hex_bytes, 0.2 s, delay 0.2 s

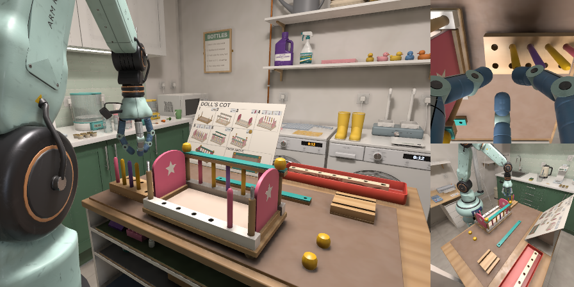R -222 187 688, 1 100 0, -44 1 90, 24, tips 0 -20 147, 17 10 147, -17 10 147. Base. Camera 354, 0 24 97, 100 1 0

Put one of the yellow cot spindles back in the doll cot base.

808809806800800800D44800800800800800800800800800800800800
